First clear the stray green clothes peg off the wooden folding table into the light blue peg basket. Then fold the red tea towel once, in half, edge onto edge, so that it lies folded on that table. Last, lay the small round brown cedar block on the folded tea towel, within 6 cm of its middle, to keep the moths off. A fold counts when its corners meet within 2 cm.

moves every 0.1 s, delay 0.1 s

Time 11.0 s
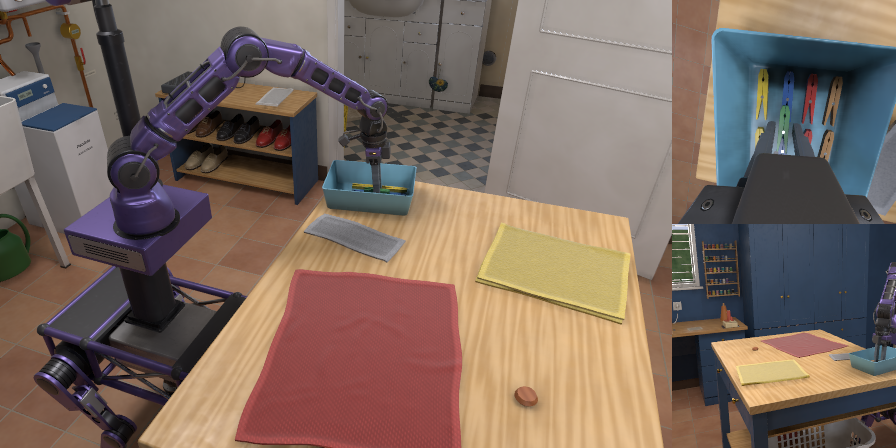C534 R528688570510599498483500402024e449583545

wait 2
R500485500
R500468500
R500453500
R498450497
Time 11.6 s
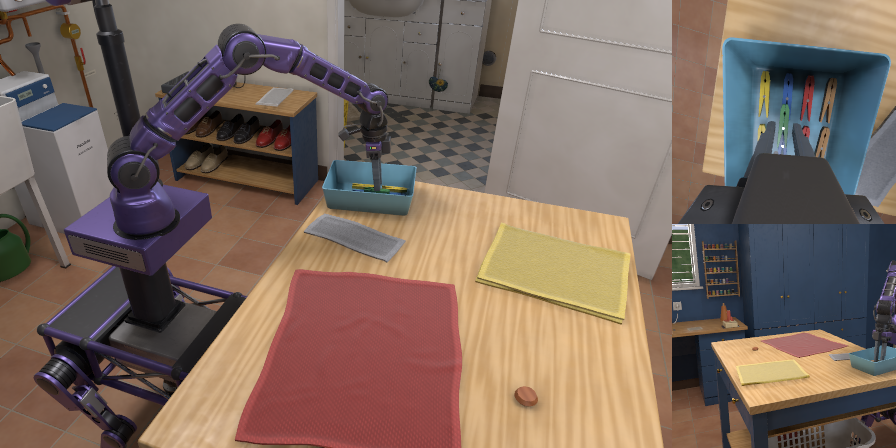C534 R528682571510599498483500402024e447580544

R495452487
R491460474
R486478460500499501500
R483494452500499501503
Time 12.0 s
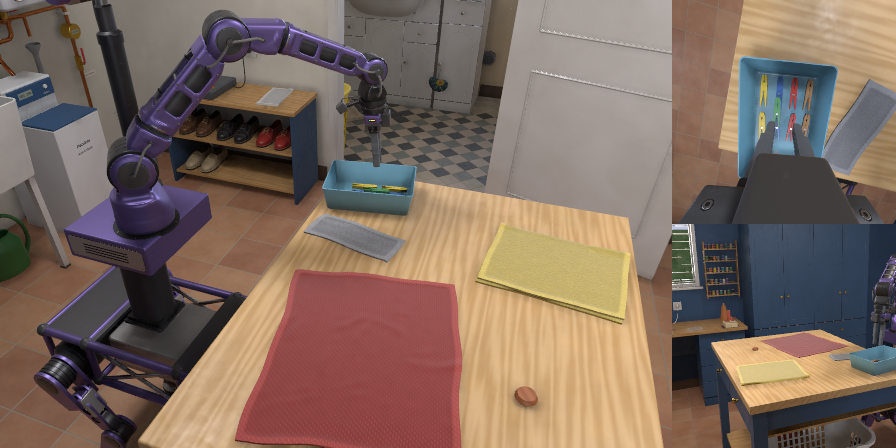C534 R526662565510599498482500402024e440572540

R482503447
R482504447500499501500
R482503447
R481503447500500501503
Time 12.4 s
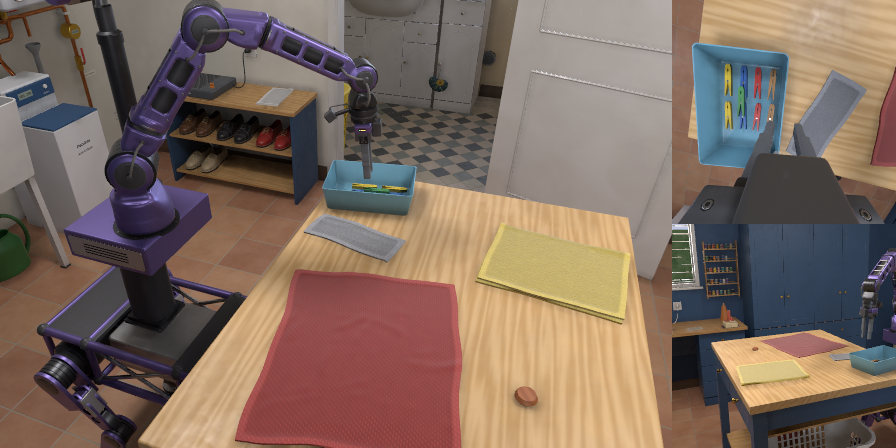C534 R518661541509600499484500401027e431563528

R481503447500500501500
R482504447500499502500
R482504447
R482503448
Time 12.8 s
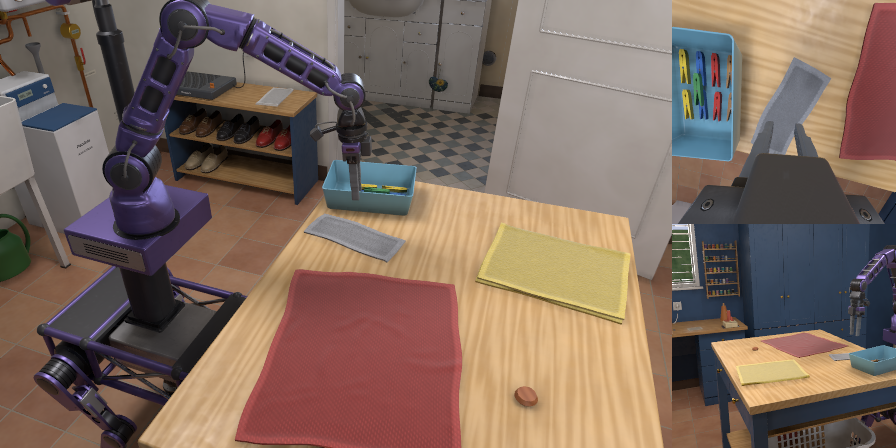C534 R511663520508600499485500401030e426560521

R481503448499499501500
R482503447499499501504
R482503447500499501500
R482503447
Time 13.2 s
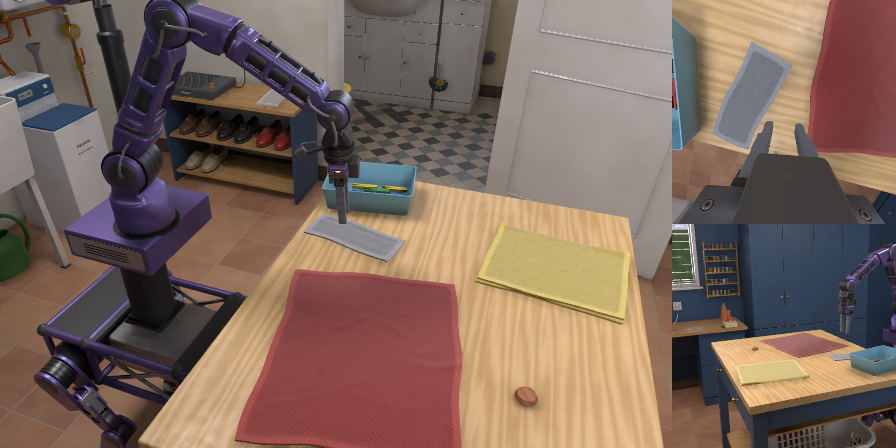C534 R503664498507600499486500401034e422558514

R482503448
R482503447500499501500
R482504447
R482504447500500501504
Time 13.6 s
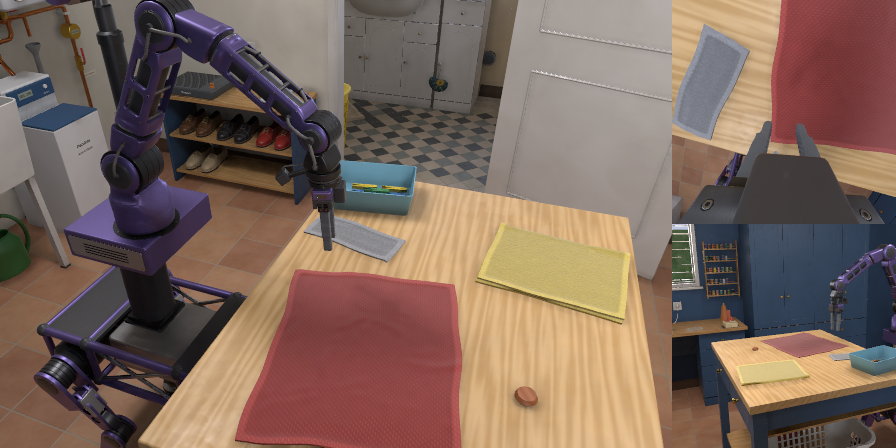C534 R495665475506600500487500401034e421558507

R481503448499500501500
R482503447499499501500
R482503447
R482503447500499501500
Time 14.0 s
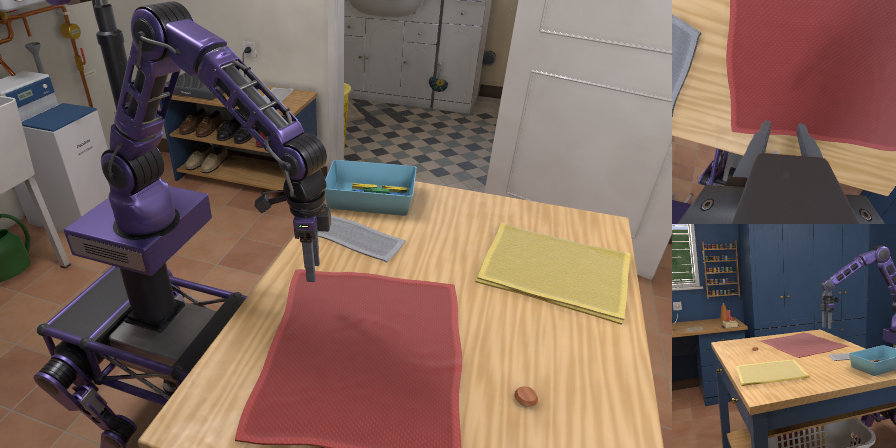C534 R487667452504600500488500401038e421561498

R482503448
R482503447500499501504
R481503447
R481503447500500501505e505516474
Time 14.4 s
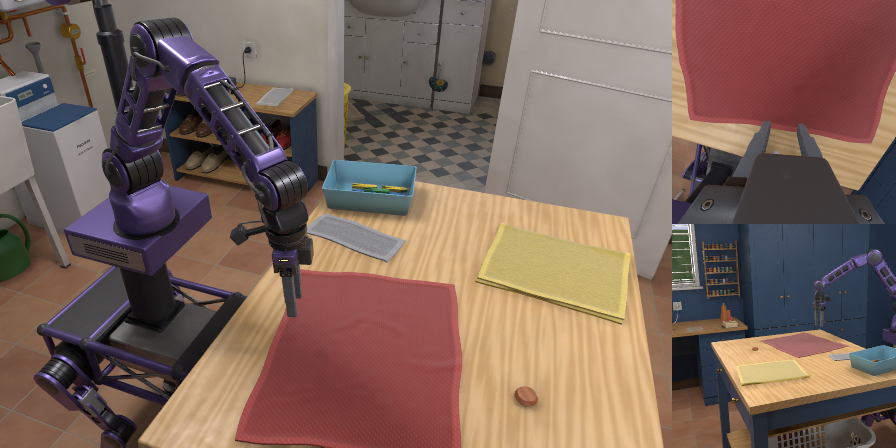C534 R479668430503600500489500401038e423565488

R482503447499500501500
R483503448499499501500
R482503449
R483503452
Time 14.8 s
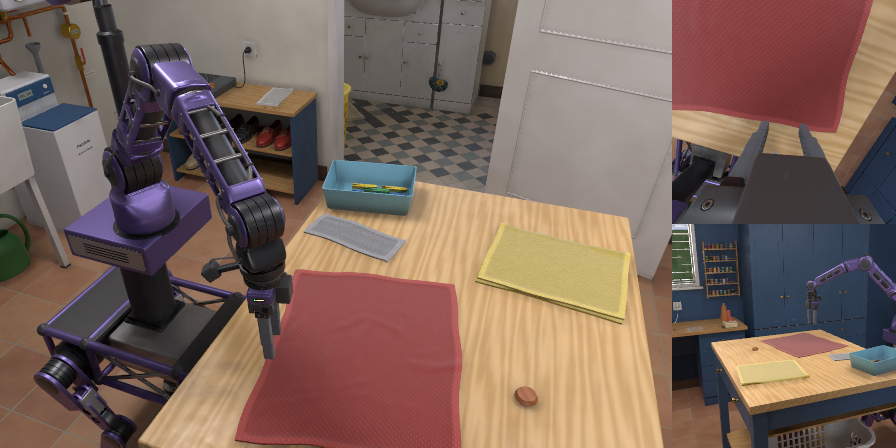C534 R470669404501600500490500400043e424576472

R485503459500499500500
R488502464500499501503
R489502468
R490502471
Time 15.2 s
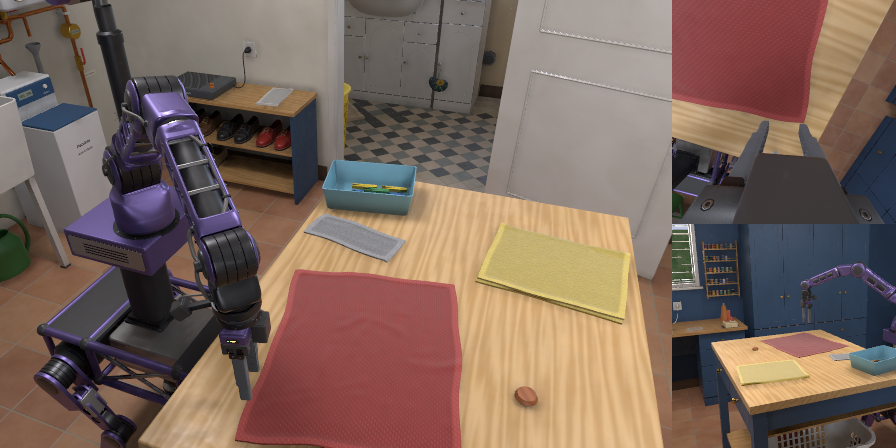C534 R464671387500600501491501400046e424585461

R493501481
hold
hold
hold
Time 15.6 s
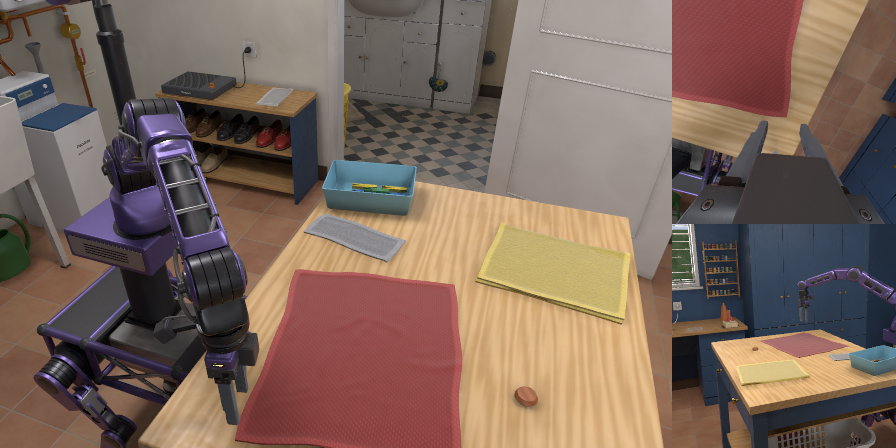C534 R461671380500600501491501400046e423589458

hold
hold
R500511500500501500500
R501522501500502500500
R501531502500503500500
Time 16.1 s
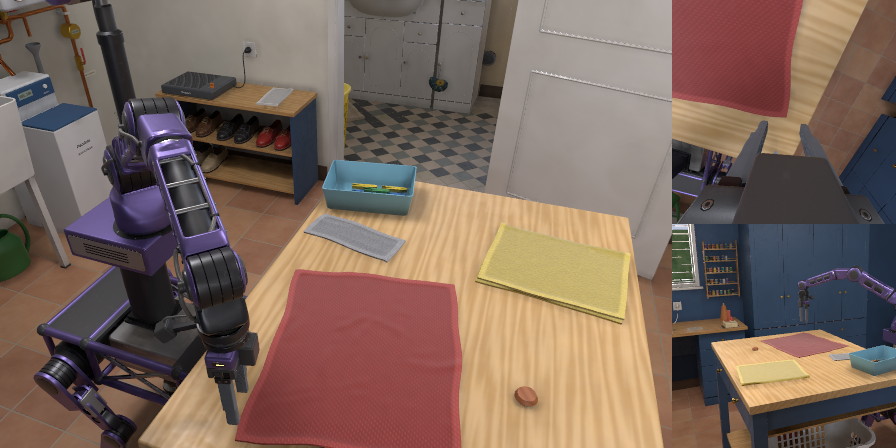C534 R461674380500600500490500400046e424590457

R501532502500503500500
R500530501500502500500
R501525501500502500500
R500520501
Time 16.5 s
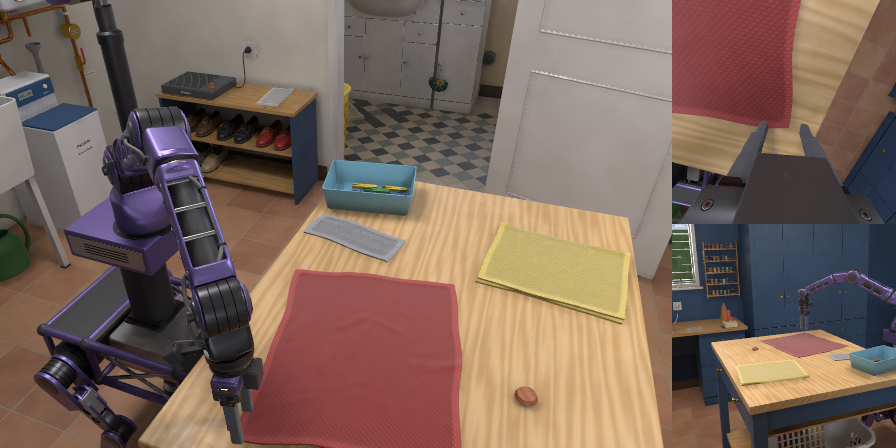C534 R462686381500600500487500401046e425593456

R500514501500500500487
R500507502
R501503504499500500481
R501503505
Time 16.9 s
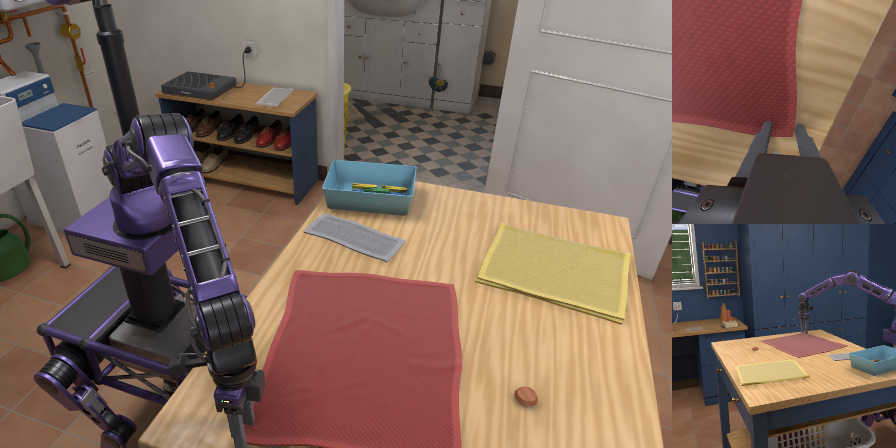C534 R462691382500600500486500401034e426595455

R500502505500500500490
R500502506500500500490
R500503505500500500493
R501503506500500500494
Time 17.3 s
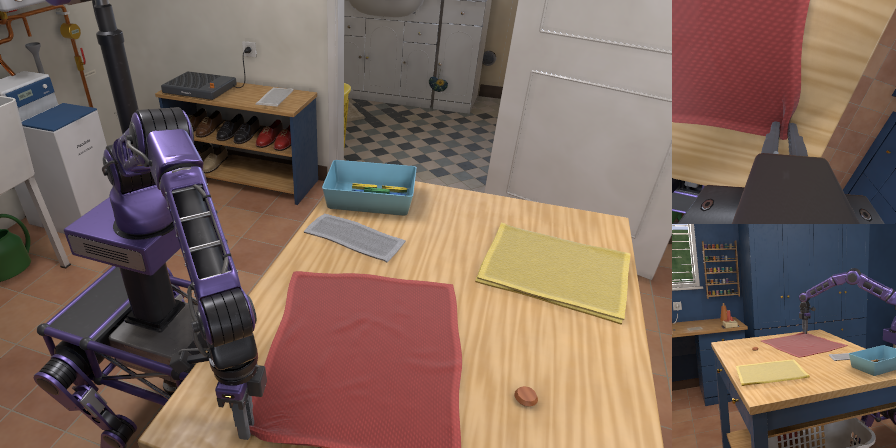C534 R462691384500600500486500401012e426592457

R501503506
hold
hold
hold
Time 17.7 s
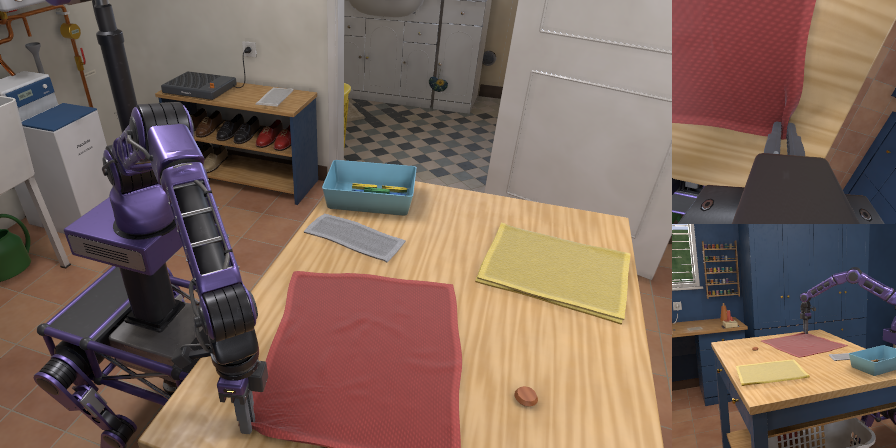C534 R462691386501600499486499401008e426591458

R501491509499500501500
R502479519496500501500
R504467528494500501500
R505462533494500501500
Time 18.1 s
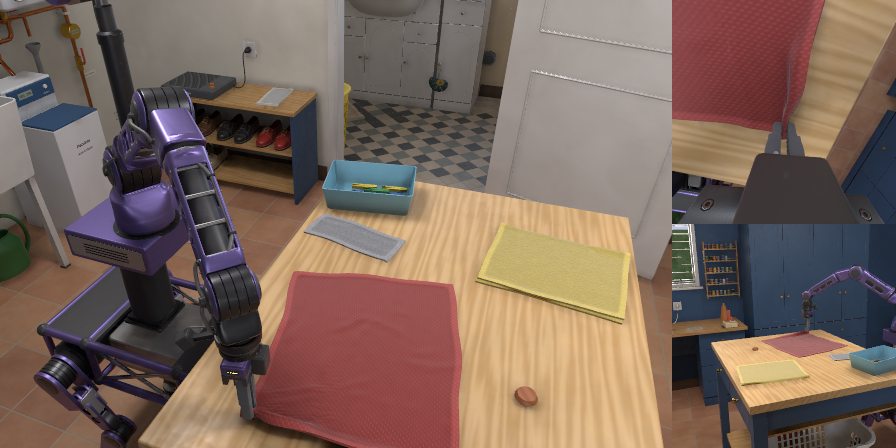C534 R463686391500600495486495401007e426586462

R506461536495500501500
R505461538495500501500
R505463538495500501500
R505464540495501501500
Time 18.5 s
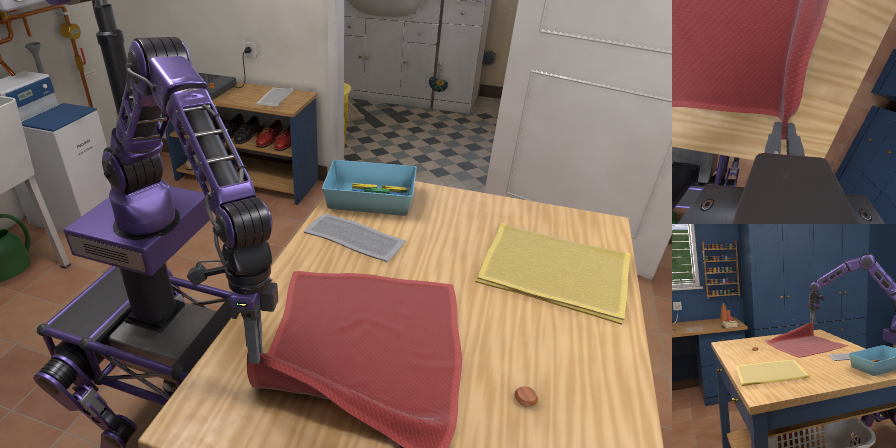C534 R465669406499599487486487402007e423570479

R505471543495501501500
R506478547495500502500
R507487550495500502500
R508494552494500501500
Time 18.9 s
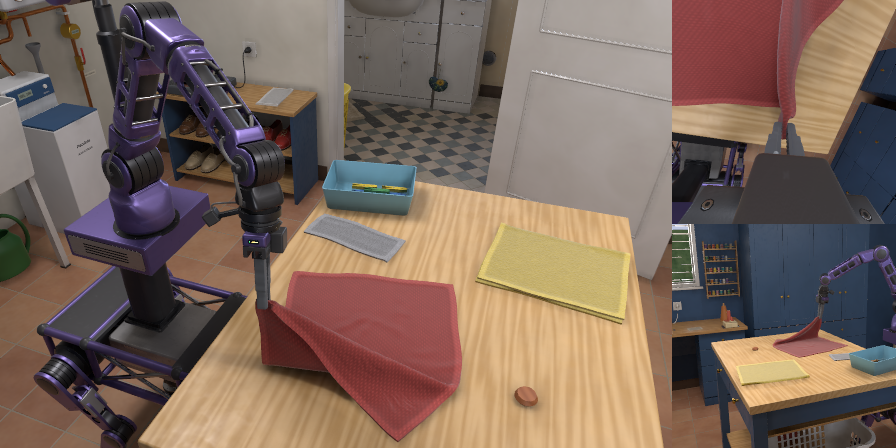C534 R468657425497598479486478403005e417559497

R507500552494500501500
R507505551494501501500
R508511550493501502500
R508516550493500502490
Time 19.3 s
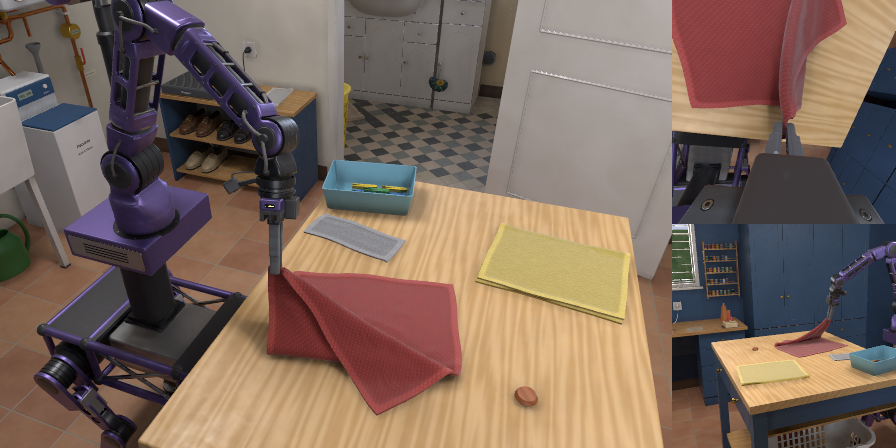C534 R471658448496595469486469406005e411554509

R507522547493500501500
R506526544492501501500
R505530539492501501500e520507519
R505532533492501501500
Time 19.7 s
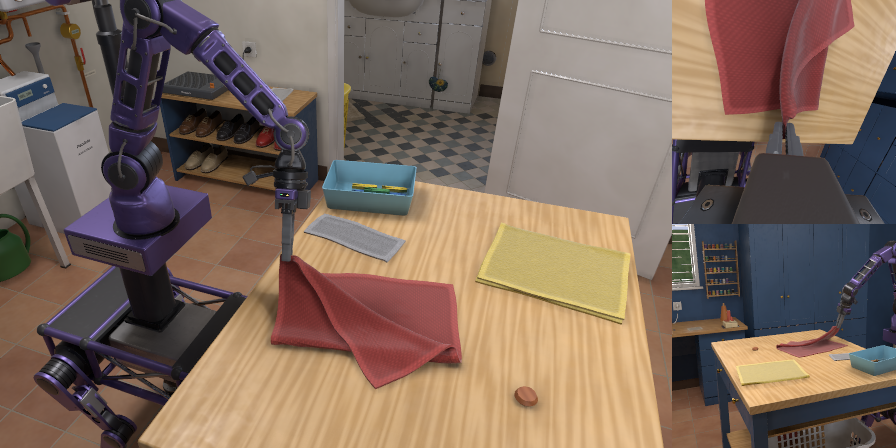C534 R474668467494591458486458410004e412554516

R504527525494500501500
R503520517496500501500
R501511509
R500503503499500500500
